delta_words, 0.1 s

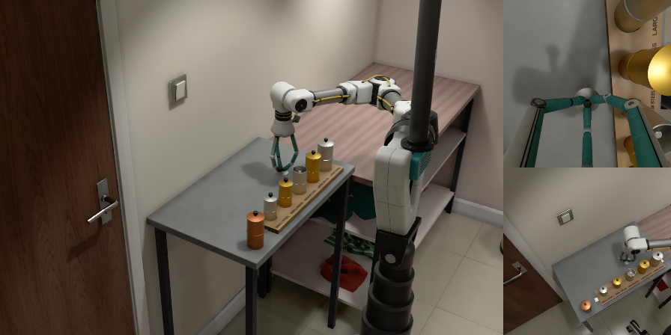R 114 1163 1977, 0 100 0, 34 0 -94, 8, tips 0 -9 198, 9 5 199, -10 6 199. Base. Camera 1223, 0 51 86, 100 0 0

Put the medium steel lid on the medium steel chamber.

R right 8 up 63 near 12 tipnear 1 tipright 1 open 10t500518493i474485487m526485487 B500500500
